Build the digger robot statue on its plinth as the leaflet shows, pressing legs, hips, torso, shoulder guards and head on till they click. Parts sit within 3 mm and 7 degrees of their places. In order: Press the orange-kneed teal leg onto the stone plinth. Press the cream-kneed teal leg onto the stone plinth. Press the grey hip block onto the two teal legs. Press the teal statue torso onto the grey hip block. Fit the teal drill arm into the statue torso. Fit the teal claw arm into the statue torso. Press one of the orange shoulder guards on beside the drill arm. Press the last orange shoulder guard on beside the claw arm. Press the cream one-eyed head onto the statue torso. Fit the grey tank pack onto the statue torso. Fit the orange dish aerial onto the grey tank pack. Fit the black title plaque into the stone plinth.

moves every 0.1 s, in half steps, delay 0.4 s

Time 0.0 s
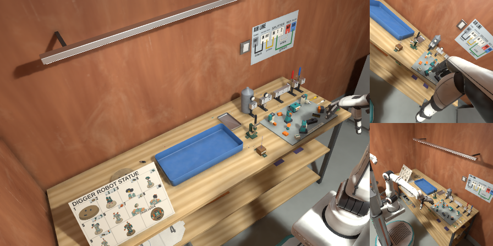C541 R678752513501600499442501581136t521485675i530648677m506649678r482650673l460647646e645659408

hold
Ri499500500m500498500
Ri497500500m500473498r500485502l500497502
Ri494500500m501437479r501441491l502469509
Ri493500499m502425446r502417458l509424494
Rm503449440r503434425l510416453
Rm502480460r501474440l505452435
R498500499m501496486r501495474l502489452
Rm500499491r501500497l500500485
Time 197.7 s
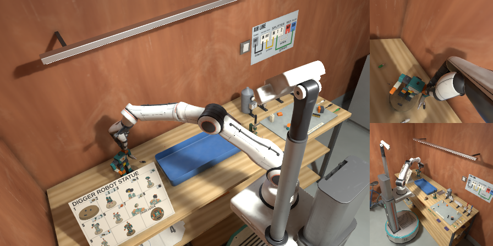C541 R386757509501600497417503556000t521555677i524572678m509561605r486558593l470556585e510675456

Rt500503499
hold
Rt500505498i500499499m500500499r500500499
Rm500500498r500500498l500500498
Ri500499499m500500497r499500497
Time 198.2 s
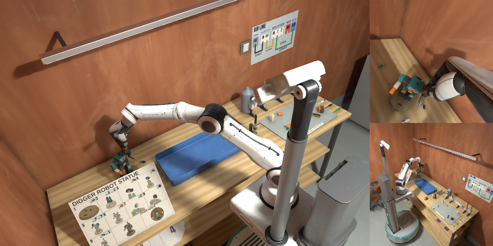C541 R386756509501600497417503556000t521555677i524573678m509561604r486558593l470556584e510675456

Rt501504499i500502500m500500499r499500498
hold
Rt500504499r500500501
hold
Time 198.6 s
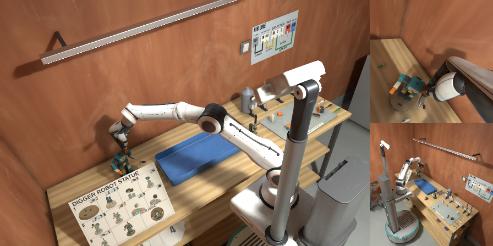C541 R386756509501600497417503556000t521555677i524572678m509561603r486558592l470556583e510675456

Ri500503500l500500501
Rm500500501
hold
Rl501500500
Rt500504498
Ri499504500
Ri500503500
Rt500505499i500502500m500500498r500500499l500500499
Ri500502500m500501497r500501497l500500497
Rt500504498i500504500l500500498
Rt500495499i499513502m500500501r500500501l501500500
R503490499t500485500i498522502m500499504r500500503l500500502
R504478500t500482500i497525502m500500505r500500503l500500502
R514468504500504500500t500500501i499503498r500500503l500500503
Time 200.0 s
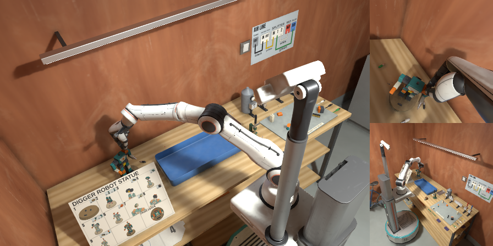C541 R386756509501600497417503556000t521554677i525571678m509562601r486558590l469556581e510675456

R536464513499510502500t500502500i499500498r500499502
R564468523497516501500t500498500i499503499
R590472534497524501500t500489500i498513500l501499501
R608478542497530501500t500488500i499514500
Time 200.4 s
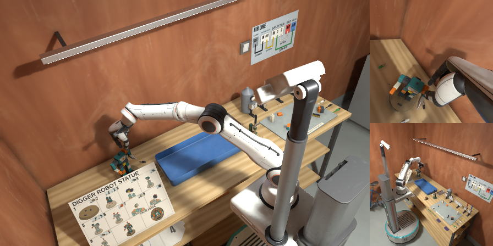C541 R386755509501600497417503556014t521541676i523590680m509562604r486558592l469556582e510675456

R617484546497532501500
R623488549497534501500
R625492548497534501500
R624494547497534501500t501500500
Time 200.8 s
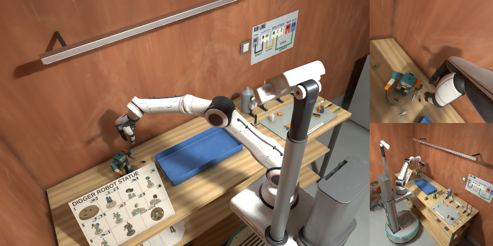C541 R398748514499600496424502565019t521538676i522595679m509562606r486557594l470556585e519664454

R624496547498536499500
R625498548498536499500
R625498548500534500500
R623500549500534500500t500501500
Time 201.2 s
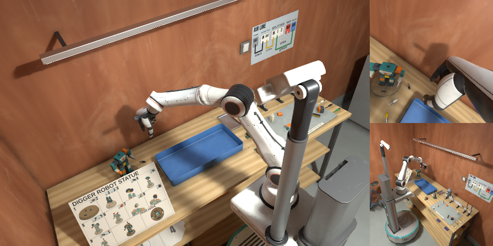C541 R424746524494600494443501582031t521531676i521604679m509562606r486557594l470555585e535651452

R623500549500534500500
R625502548499536502500
R625502548499536502500
R625504548500534500500
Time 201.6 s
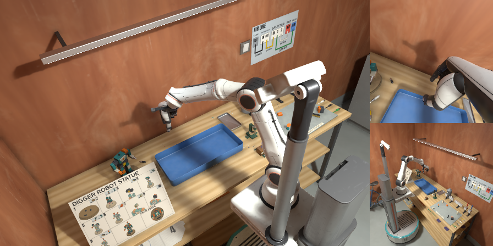C541 R450745534490599495466501594031t521531676i521604679m509562606r486557594l470555585e549644448

R624506547500534500500
R622508546500536500500
R622508546502536501500
R622508546502534501500
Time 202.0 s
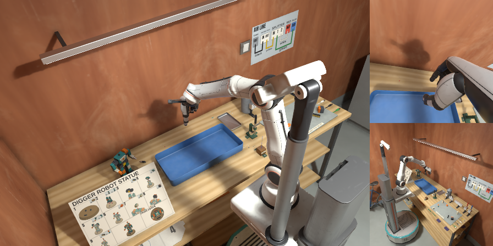C541 R477746544485599497492501600030t521532676i521604679m509562606r486557594l470555585e559641445

R624510547502534501500
R624512547502536501500
R624514545503536499500
R622516546504536500500
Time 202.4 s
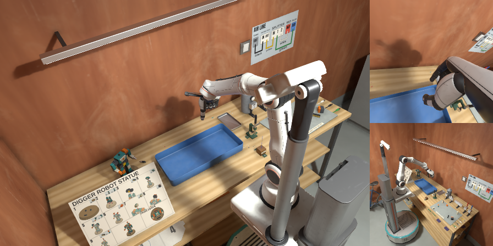C541 R503747555483598501518502598030t521532676i521604679m509562606r486557594l470555585e565640443

R622516546504536500500
R622518546504536500500
R620518545504536500500
R620522545504536500500
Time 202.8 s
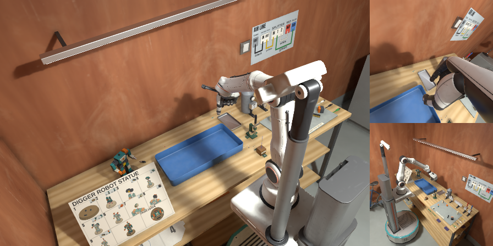C541 R529750565481598507542502591030t521532676i521604679m509562606r486557594l470555585e569639444

R620524545504536500500
R620526545504536500500
R618530545504536500500
R616532544504536500500
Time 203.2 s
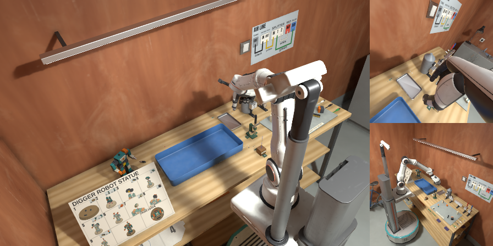C541 R555754575481597514564502577030t521532676i521604679m509562606r486557594l470555585e571641450

R616536544505534498500
R616542544505534498500
R613548542505534498500
R607556540505534498500
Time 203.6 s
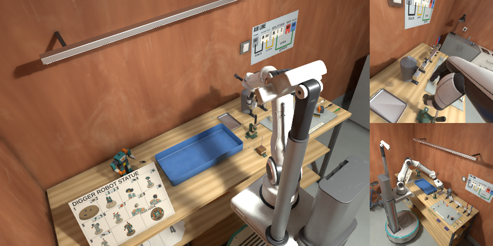C541 R581760585484597520582502558030t521532676i521604679m509562606r486557594l470555585e574644461

R603566538505532498500
R590576534505528498500
R570582526503522497500
R547580516504514495500
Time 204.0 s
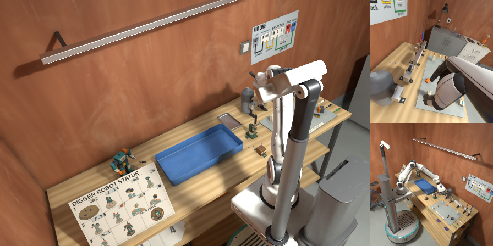C541 R606769595488596526593502536030t521532676i521604679m509562606r486557594l470555585e579652475

R525570508503508497500
R508554501
R502534501502502496500
R501518498
